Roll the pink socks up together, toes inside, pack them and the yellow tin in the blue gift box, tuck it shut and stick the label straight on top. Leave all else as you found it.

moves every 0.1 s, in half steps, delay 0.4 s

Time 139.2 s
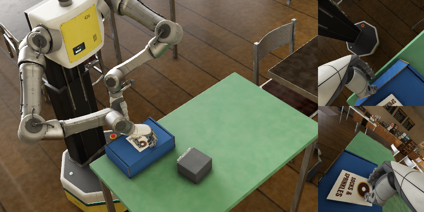C544 R459863565500600500593500537030t515528634i525574635m506574635r489574631e355791528 L437869600530565430542425449016t516465633i525434635m506432635r489433632e495766644

R493500510e503496499 L507502494t500498500i500502500m500501500
R488502516m500501501 Lt500496499i500503499m500502499
R482502525 Lt500494498i499505498
R475502530 Lt499507502i500498500m500500501
R471502533t500501500 Lm500499501
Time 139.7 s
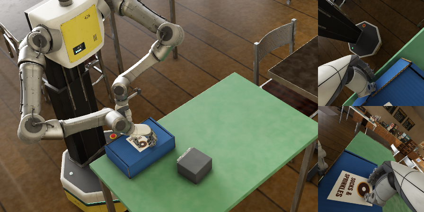C544 R458863566501600500593499537031t515527634i525573635m507575636r489574631e355790528 L439875598527566430544427448010t517460632i525435635m506433635r489433632e496769645

R470502535m500501500 Lt498508503
R472502536m500500499 Lt499508502
R473502534 Lt499507502
R476502533 Lt499506501
R478500527 Lt499505501
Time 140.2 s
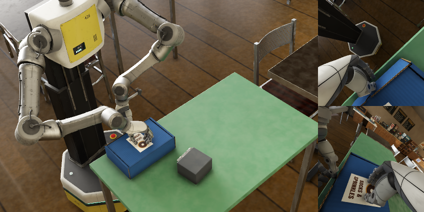C544 R452863573501600500593499537030t515528634i525573635m507575636r489574631e350794529 L439875598527566430544427448012t517462633i525434635m506434635r489433632e496769646

R482498525t500499500i500501500r500501500
R484486515t499496500i500504500m500504500r500504500 L494494508
R487466505 L487486518
R484454488i500503500m500503500 L490468526t500499500
R480450477t499495500i500505500m500504500r500505500 L501448527t500497499
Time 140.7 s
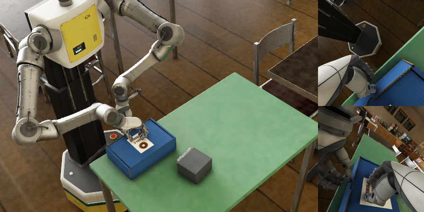C544 R447863580500600500593500537030t515528634i525574635m507575635r489575631e346797531 L439874598527566430544427448017t516467635i525434635m506434635r489433632e496769645

R469454457t499494500i500507500m500506500r500506500 L515430525
R459458437t499494500m500505500 L525418523t500499500i500499501m500499500r500499500
R451462422i500503500r500503500 L534418521t499503500i500495500m500496500r500496500
R448464418 L543424516t499507500i500492500m500492500r500492500
R449464421 L555434510t498510500i500490500m500490500r500490500
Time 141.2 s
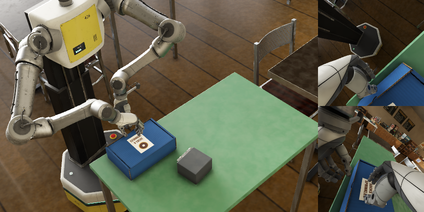C544 R442854575501600500593500537043t514521634i525581635m507581635r489581631e341788527 L439865603527566430544427448016t516466634i525434635m506433635r489433632e499762647

R451462422 L563440507t498511500i500489500m500489500r500489500
R449464421 L565446507
R450464419 L566446505i500496500
R462472440e477434502 L566446505
R482484472 L566446505
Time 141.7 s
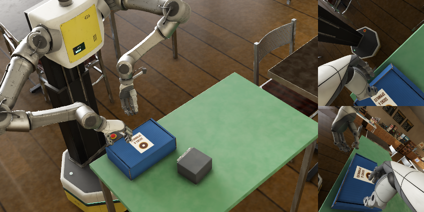C544 R429844554501600500593499537049t513518634i525584635m507584635r489584631e325766524 L451846606527566430544427448036t514476634i525423635m506423635r489422632e506740657

L551460504
L525480503
hold
hold
hold
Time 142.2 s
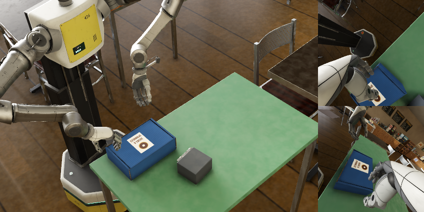C544 R422839541501600500593499537050t513518634i525584635m507584635r489584631e319752525 L467834607527566430544427448045t514480634i525419635m506419635r489418632e508721669

R498498504
hold
L499500506
hold
L498500504
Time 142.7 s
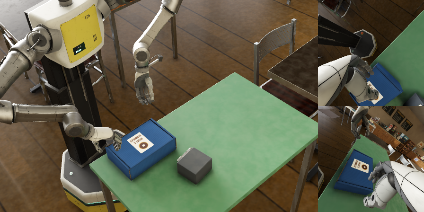C544 R422839541500600500593500537050t513518634i525584635m507584635r489584631e319752525 L468833606527566430544427448045t514480634i525419635m506419635r489418632e508720669

hold
hold
hold
hold
hold
hold
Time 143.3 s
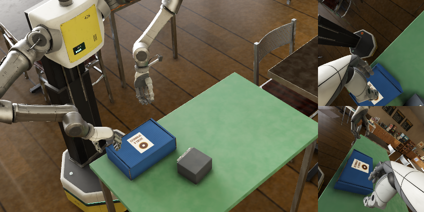C544 R422839541500600500593500537050t513518634i525584635m507584635r489584631e319752525 L468833607527566430544427448045t514480634i525419635m506419635r489418632e508721669

hold
hold
hold
hold
hold
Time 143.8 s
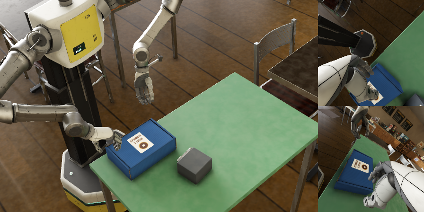C544 R422839541500600500593500537050t513518634i525584635m507584635r489584631e319752525 L467833607527566430544427448045t514480634i525419635m506419635r489418632e508721669

done
